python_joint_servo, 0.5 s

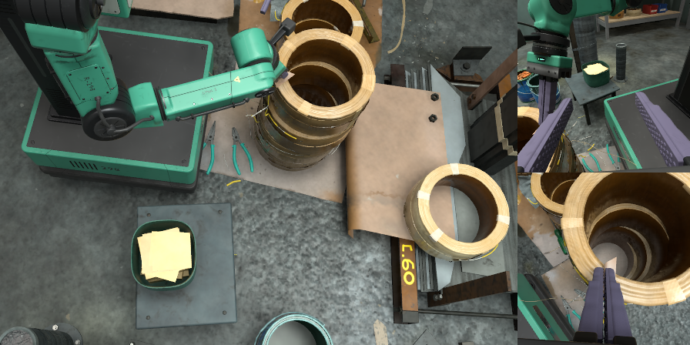R joints -2 12 -24 97 -158 64 -25, 403 11 428, 34 36 -87, 73 -68 0, 2. L joints -5 38 -7 101 108 -95 89, 300 117 533, -29 -91 -31, -96 29 2, 80. Torso joints 465. Camera 333 -610 1432, 4 34 -94, 99 10 8
right.servo_j([-0.030, 0.201, -0.417, 1.698, -2.763, 1.113, -0.438])
right.gripper.move(0.002)
left.servo_j([-0.091, 0.663, -0.122, 1.762, 1.891, -1.655, 1.551])
left.gripper.move(0.080)
torso.move(0.465)

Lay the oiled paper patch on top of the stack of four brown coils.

right.servo_j([-0.033, 0.203, -0.416, 1.701, -2.762, 1.114, -0.438])
right.gripper.move(0.024)
